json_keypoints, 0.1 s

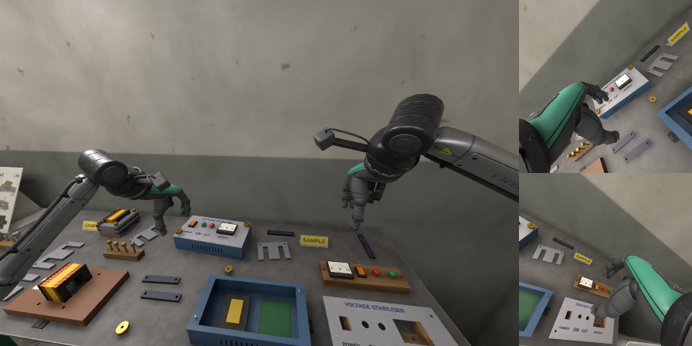R 471 -153 316, -3 2 -100, 98 -18 -3, 69, tips 15 3 124, 24 85 126, 6 89 125, -10 40 66, -21 39 60. L 488 291 244, 2 -1 -100, -99 16 -2, 67, tips 15 -5 124, 24 -85 126, 6 -89 125, -10 -40 66, -21 -39 59. Base. Camera 126 11 542, 92 11 -38, 12 -99 -1
{"right": {"points": [474.6, -155.9, 435.5, 427.6, -145.1, 317.0, 514.8, -161.3, 314.2], "thumb": [15.2, 3.4, 124.3], "index": [23.8, 85.3, 125.6], "middle": [5.8, 89.1, 125.3], "ring": [-9.7, 39.8, 66.1], "little": [-20.9, 38.7, 59.6]}, "left": {"points": [484.8, 292.0, 364.2, 444.6, 297.7, 243.2, 530.5, 283.6, 245.3], "thumb": [15.2, -5.1, 124.2], "index": [23.8, -85.4, 125.6], "middle": [5.8, -89.0, 125.3], "ring": [-9.9, -39.8, 66.4], "little": [-21.4, -39.1, 59.4]}, "base": [0.0, 0.0, 0.000]}

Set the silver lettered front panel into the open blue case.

{"right": {"points": [466.4, -194.7, 410.7, 429.0, -177.3, 293.2, 491.7, -200.5, 288.9], "thumb": [15.2, 16.6, 124.3], "index": [23.8, 73.8, 125.6], "middle": [6.8, 77.1, 125.3], "ring": [-9.8, 40.0, 66.5], "little": [-20.6, 38.6, 59.5]}, "left": {"points": [471.6, 241.6, 352.2, 439.0, 250.2, 230.5, 513.6, 225.4, 234.2], "thumb": [15.3, -10.9, 124.3], "index": [23.8, -82.4, 125.6], "middle": [5.9, -84.3, 125.3], "ring": [-9.9, -39.5, 67.0], "little": [-20.9, -39.4, 59.7]}, "base": [0.2, 0.0, 0.000]}
